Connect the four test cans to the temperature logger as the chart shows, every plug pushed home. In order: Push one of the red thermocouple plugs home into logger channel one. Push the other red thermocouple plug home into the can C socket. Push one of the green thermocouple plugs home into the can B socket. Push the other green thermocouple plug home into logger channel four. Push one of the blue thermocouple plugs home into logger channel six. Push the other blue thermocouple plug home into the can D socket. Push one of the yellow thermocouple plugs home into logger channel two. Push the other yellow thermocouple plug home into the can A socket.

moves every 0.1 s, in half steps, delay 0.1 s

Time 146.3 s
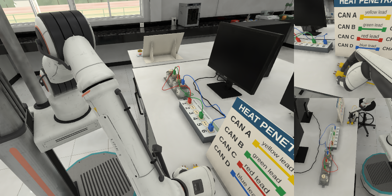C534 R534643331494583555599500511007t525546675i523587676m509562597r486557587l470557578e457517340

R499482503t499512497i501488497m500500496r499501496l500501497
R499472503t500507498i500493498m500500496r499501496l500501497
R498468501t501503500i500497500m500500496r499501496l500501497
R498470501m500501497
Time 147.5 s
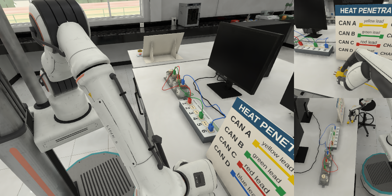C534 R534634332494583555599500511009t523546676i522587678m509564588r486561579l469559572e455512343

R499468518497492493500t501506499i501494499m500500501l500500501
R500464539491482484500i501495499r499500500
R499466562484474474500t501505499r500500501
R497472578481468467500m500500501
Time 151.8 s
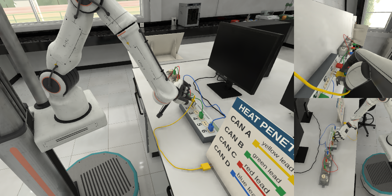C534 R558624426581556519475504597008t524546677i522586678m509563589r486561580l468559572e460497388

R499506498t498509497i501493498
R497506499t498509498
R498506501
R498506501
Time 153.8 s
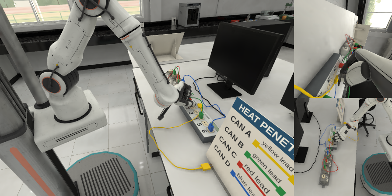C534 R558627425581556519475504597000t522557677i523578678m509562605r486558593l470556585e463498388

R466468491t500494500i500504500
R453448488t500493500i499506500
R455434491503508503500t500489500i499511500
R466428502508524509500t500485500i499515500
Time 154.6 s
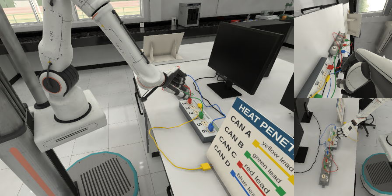C534 R547608425576565499509490599024t521535677i522598678m509562605r486558593l470556585e434483393

R515484515527556521500
R529484511527556521500
R548484505527556521500
R566490497527554523500
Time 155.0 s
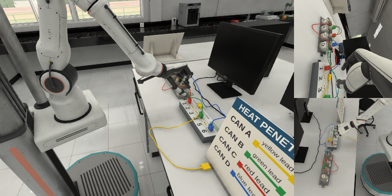C534 R552605427559579484553477582024t521535677i522598678m509562605r486558593l470556585e432482397

R572494495528554525500
R566496495530552528500
R554498498534548529500
R544502496535542526500
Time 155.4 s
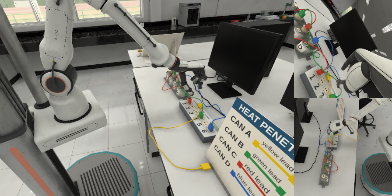C534 R565605426533593485585477547024t521535677i522598678m509562605r486558593l470556585e441486400

R536506493535538524500
R529506492530530519500
R520506491524520516500
R514508492523516512500
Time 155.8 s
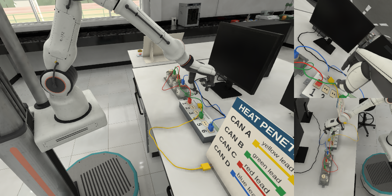C534 R571607427514599503597486518024t521535677i522598678m509562605r486558593l470556585e448489399

R512512493524518511500
R510522493529522516500
R507534491531522517500
R498540490523516512500
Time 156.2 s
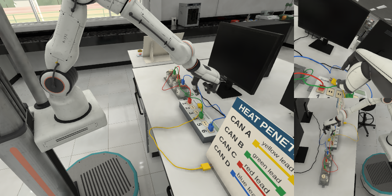C534 R573612426504597522600496502024t521535677i522598678m509562605r486558593l470556585e455493397

R491536493513508505500
R483530496
R485524496502502499500
R488516497
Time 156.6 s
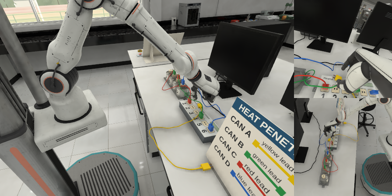C534 R571620425501595531600500496024t521535677i522598678m509562605r486558593l470556585e458495396

R492508497
R495502498
hold
hold
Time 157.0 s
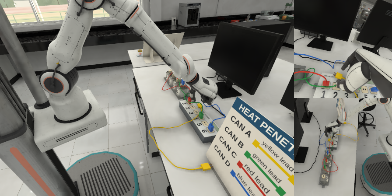C534 R570622424501595531600500495024t521535677i522598678m509562605r486558593l470556585e458495396

hold
R500498500
R514494496
R528492494
R535490496
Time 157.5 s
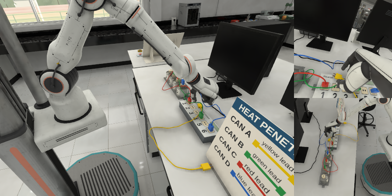C534 R573621424501595531600500495024t521535677i522598678m509562605r486558593l470556585e459496396

R532494499
R523500499499500498500
R511508500
R498514501
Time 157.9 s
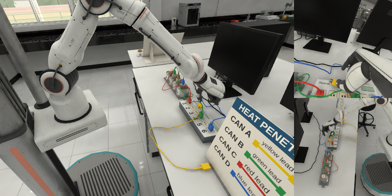C534 R579622423501595531600500496024t521535677i522598678m509562605r486558593l470556585e463499396

R487518501
R478518499
R474514500
R474510500
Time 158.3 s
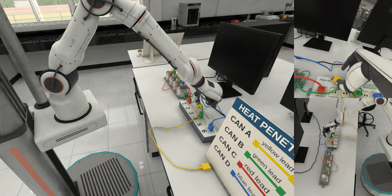C534 R575626424502595531600500495024t521535677i522598678m509562605r486558593l470556585e463499396

R478506501
R487502499
R491500500
hold
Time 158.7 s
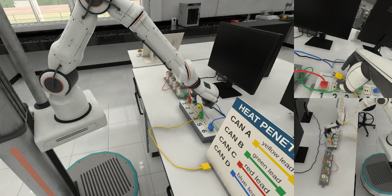C534 R572627424502595531600500495024t521535677i522598678m509562605r486558593l470556585e462498396

hold
hold
R497502499t500501500
R496508500500498500500t500506499i500496499m500499499l500500499
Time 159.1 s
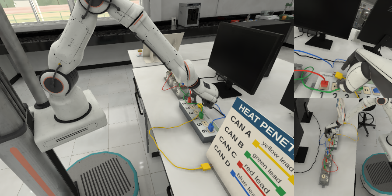C534 R572628424501595531600500495024t521535677i522598678m509562605r486558593l470556585e462498396

R496510500t500503500i500498500m500499500l501500500
R497508499t500503500i500498500
R497508499t501508499i501493499m500500497r500500497l501500498
R498508501t499500500i499500500m499500500r500499500l500500501
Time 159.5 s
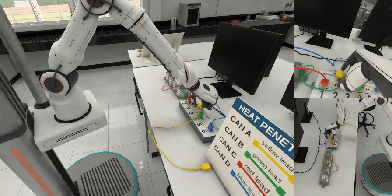C534 R572630424501595531600500496016t522540676i522594678m509561604r486558593l470556584e463499396

R498506501t500506499i500494499m500500499r500500499l500500499
R499506498t499496501i499502501m500500502r500500502l500500501
R497508499
R497510499t499496501l500500501
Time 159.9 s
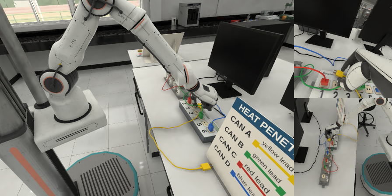C534 R572631424501595531600500496014t522542676i522593678m509561605r486557593l470555584e464499396

Rt499503501i500495500
hold
Ri500494500
Rt498504500i500495500
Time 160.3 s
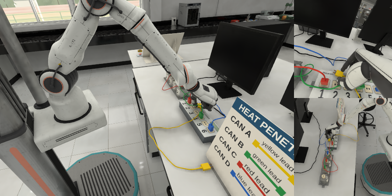C534 R571631423501595531600500496010t523544677i522589678m509561605r486557594l470555585e464499396

Rt498501499i500498499
Rt499509498i502491498m500500498r500500498l501500498
Rt499515496i502485496m500500495r500500496l501500496
Rt500520495i503481495r500500496
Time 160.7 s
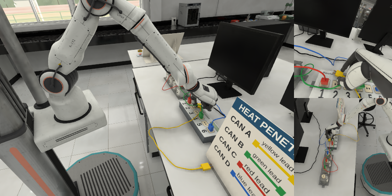C534 R571631423501595531600501496008t523545677i522586678m509562603r486557592l470556583e464499396

R503508503i503482494m500500495r500500496l501501496
R503504503m500500495r500500496l501501496
R501500502r500500496
R501496502m500500496r500501496l500501497
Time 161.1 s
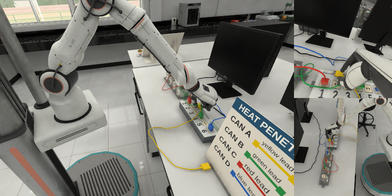C534 R571631424500595531600501496007t523545677i523586678m509562597r486557587l470557578e464499396

R501488502m500500496r500501496l500501497
R500478500
R500470500t500514496i501487496m500500496r499501496l500501497
R500466500t500510498i501492498m500501496l500501497
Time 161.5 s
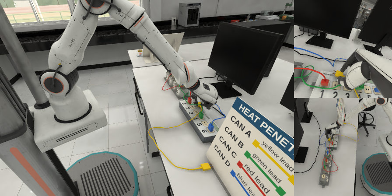C534 R572628424501595531600500496007t522545677i523586678m510562592r486558582l470558575e462498396

R497470499r499502498
R497480499m500502498r500502499l500501499
R497488499t500511497i501490497r500502499
hold
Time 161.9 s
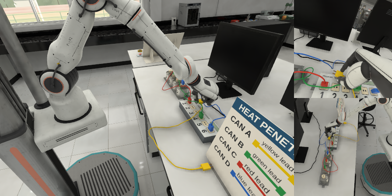C534 R572623424501595531600500496009t522545677i523587679m510564589r486560580l469559572e459496396

hold
hold
R501490502497498499500
R503482503492496497500t501510498i501491498
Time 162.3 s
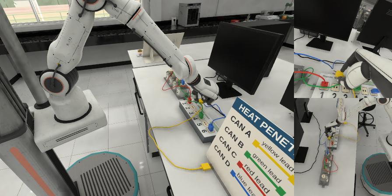C534 R572622424501595530600500497009t521545677i522587678m510564589r486560580l469559572e459496396

R505476507483490492500
R502474510472482486500m499500501
R499472513463474479500r500501500l501500501
R497474512457470475500t500509497i501491497m500499502r500500501
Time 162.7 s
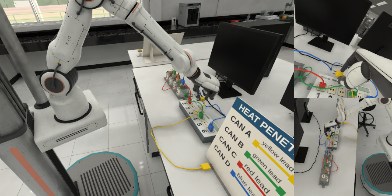C534 R573617425509599511599490511009t521546677i522587679m509564589r486561580l469560572e455493399

R495478513458470475500i501490497
R495480513460470474500t501510497
R494478511460468469500m500501499r499501499
R491478510464466468500t501509498i502491498m500501500
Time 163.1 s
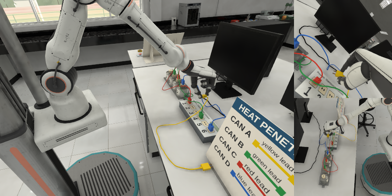C534 R574612426529594483590479539008t521546677i522587679m510563590r486560581l469559573e450490402

R492472512467464464500t501511497i502490497
R493468514472462462500t501512497i502488497
R490472511475460463500t501514496i502487496m500500499l500500499
R485482506477458467500t501515496i502486496
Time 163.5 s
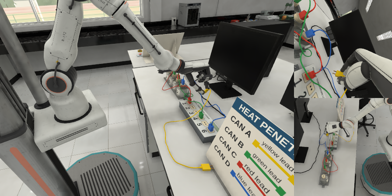C534 R574605429557579476570470565008t522546677i522587679m510564590r485561580l469559573e447489402

R483498501474454470500t501516495i502484495
R481512495473452473500r500500499
R478524490474454474500
R478532484471452473500t501516496
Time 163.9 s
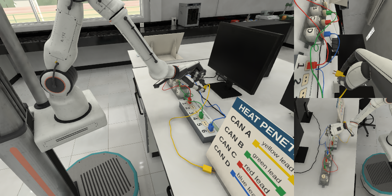C534 R571605430582556487531475592008t522546677i522587679m510564589r485561580l469559572e450490398

R477536482474452474500
R476538480479454477500
R475540478484458479500
R475540478488464481500
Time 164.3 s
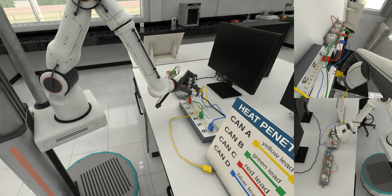C534 R565612429592539510493490599008t521546677i522587679m510564589r486561579l469559572e459496391

R474538481492474486500
R476536484497486493500
R479528487498494496500
R485518491t501513496i502487496
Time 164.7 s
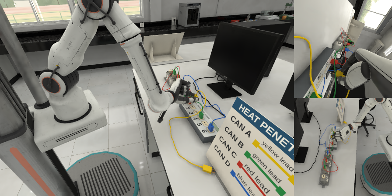C534 R560619427592532522479496598008t521546677i522587679m510564589r486561579l469559572e466501386

R491510495t501512497i502488497
Rt500508498i501492498
R497500497m500500501r500500501l501500501
R497498499l501499501
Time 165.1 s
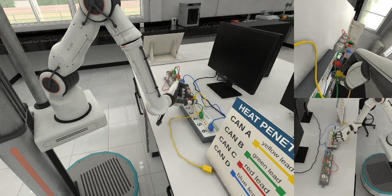C534 R559621426592532521479496598009t521546677i522587679m510564589r486561580l469559572e467502385

Rt501509498m499500502
hold
Rr500500501l501500501
R497506499502504499500t501511497i501490497r499500500l501500500
R494516501503508497500m500500499r500500499
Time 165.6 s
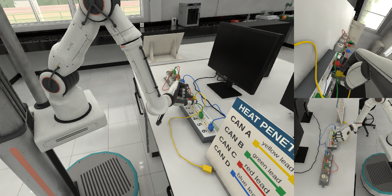C534 R559621426592532520480495598008t521546677i522587679m509564591r486561581l469559573e467502385

R494520501503508497500r500501498l500501499
R496516500
R497510499m500500499
R498508501
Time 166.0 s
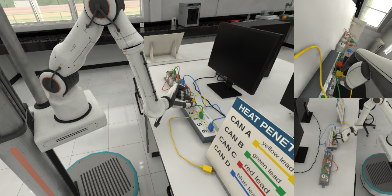C534 R558625426594531517484494598008t521546677i522587679m509564590r486561580l469560572e470505386

R498506501
hold
R497502499i502489497
hold
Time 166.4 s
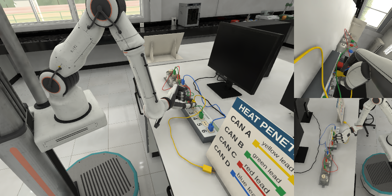C534 R558626426594531517484494598008t521546677i522587679m509564589r486561580l469560572e471506386

hold
R501500497
R500502496
R498502501
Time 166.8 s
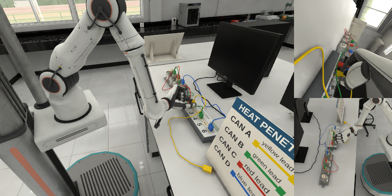C534 R558627425594531518484494598008t521546677i522587679m509564589r486561580l469560572e471506385

R498502505t501512497i501488497
R498502501t502514496i502486496
R499502494t502516495i502484495
R499502498t503517495i503483494
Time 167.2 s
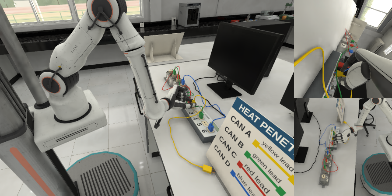C534 R558627425594531517484494598008t520547677i522587679m509564589r486561580l469560572e471507385

R498502505t502519495i503481494
R498504501t503520494i504480493
R499504494i503480494
R499504498
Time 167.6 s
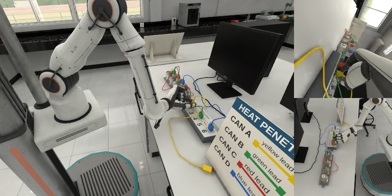C534 R558627426594530517484494598007t520547677i522587678m509564589r486561580l469560572e472507386

R500504504
R500504500
R499504494
R499504498
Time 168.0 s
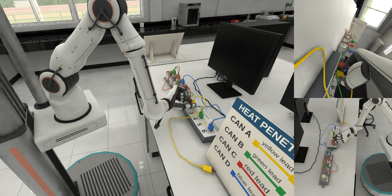C534 R558628425594531518483494598007t520547677i522587679m509564589r486561580l469560572e472507385

R500502504
R499502503
R499502498
hold
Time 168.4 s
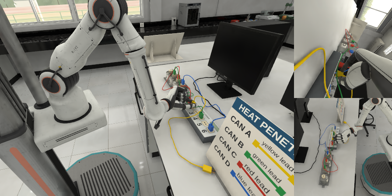C534 R558628426594531517484494598007t520547677i522587679m509564589r486561580l469560572e472507386

hold
R498504501t504522493i504477492
Rt504527491i505472490
R500506496t504528490i505471489
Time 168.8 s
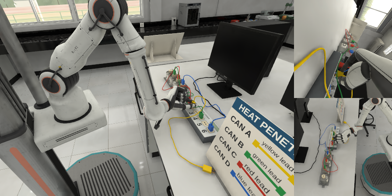C534 R558628426594530517484494598007t519547677i522587679m509564589r486561580l469560572e472508386

R501506493
R501508497
R501508502
R501508497
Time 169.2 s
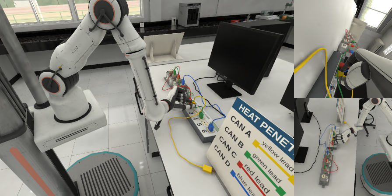C534 R558629426594530518483494598006t518548676i522587679m509564589r486561580l469560572e473508385

R501510493
R500510496
R501512502
R502510499
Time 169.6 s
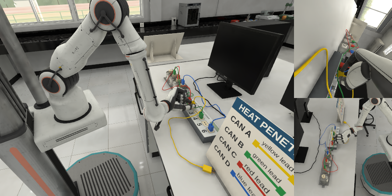C534 R558629426594530518483494598006t517548676i522587679m509564589r486561580l469560572e473509385

R501510493
R502510495
R503510501
R502510499
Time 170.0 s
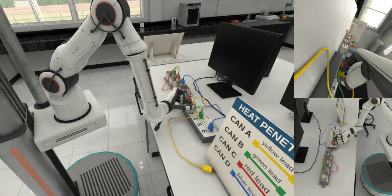C534 R558630425594530518483494598006t517548676i522587679m509564589r486561580l469560572e474510385

R502510495
hold
hold
R501504497
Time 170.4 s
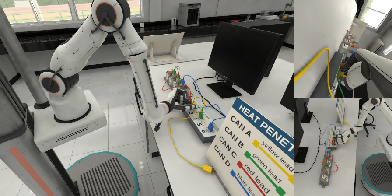C534 R558630425594530518483494598006t517549676i522588679m509564589r486561580l469560572e474510385

R497498499500500500500t507526491i505471489
R500498500t506519494i504478492m500500503r500499502l501499502
Rt504505498i501493497m500499506r500495505l501498504
Rt504495500i500502499m500498513r500497512l501497510
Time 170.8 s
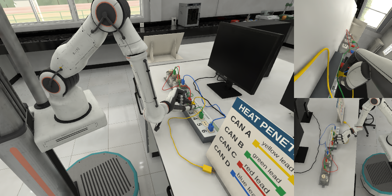C534 R558630425594530518483494598007t518548676i522588678m509563592r486559582l469558574e474510385

Rt503494501i499503500m500499508r500498510l501497509
R497500499t503494501i499503500
R496496500t501495501m500500503r500500503l500500503
R486488497t501497500r500500502
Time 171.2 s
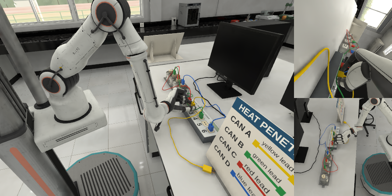C534 R558630425594530518483494598014t521541677i521591678m509562600r486557592l470556583e474509385

R473474492t501496500i500504500m500500503l501500501
R453458488t500494500i500508500m499500503
R445442485503502501500i500506500
R462426493515514504500m500500502
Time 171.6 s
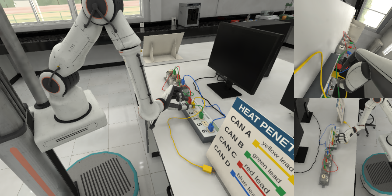C534 R549622423594530518484493598023t522535677i522598678m509561605r486557594l470556584e465501384

R490418502527528508500
R517420510539538509500
R534428509545540509500
R539436505549540507500
